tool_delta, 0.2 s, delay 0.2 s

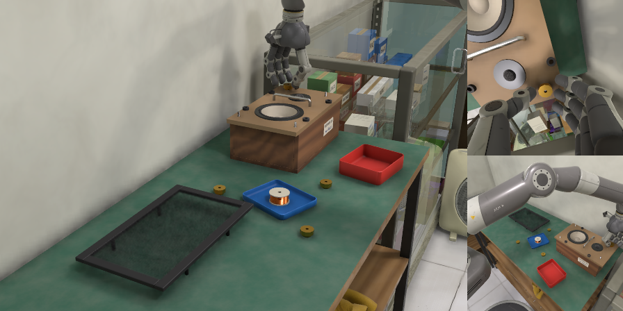R 159 526 1718, -3 100 4, -63 -5 77, 33, tips 0 -29 176, 30 27 178, 0 27 178, -30 26 178. Base. Camera 683, 0 41 91, 100 1 0

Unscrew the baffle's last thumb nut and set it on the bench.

R502500501499495596500t500500500i500500500m500500500r500500499 B500500500
